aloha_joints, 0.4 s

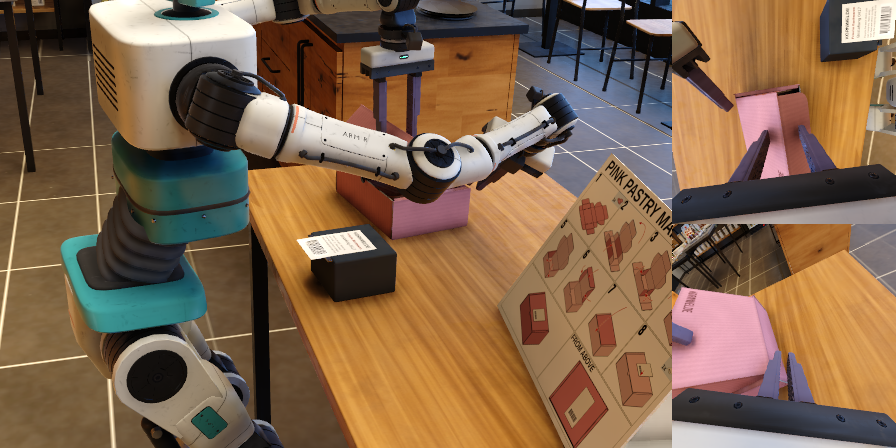R joints 68 18 -49 45 95 -86 -36, 607 -65 884, -6 70 -71, 80 -39 -46, 12. L joints 97 11 -82 85 94 -99 -16, 461 2 979, 4 0 -100, -100 1 -4, 53. Torso joints 319. Base. Camera -296 -1344 1511, 39 82 -43, 91 -42 1
[1.692, 0.193, -1.432, 1.481, 1.642, -1.733, -0.278, 0.41, 1.188, 0.309, -0.857, 0.789, 1.660, -1.508, -0.627, 0.09, 0.319, 0.000, 0.000, 0.000]

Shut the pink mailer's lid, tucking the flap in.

[1.688, 0.208, -1.443, 1.527, 1.608, -1.708, -0.253, 0.41, 1.140, 0.294, -0.908, 0.835, 1.670, -1.422, -0.610, 0.09, 0.320, 0.000, 0.000, 0.000]
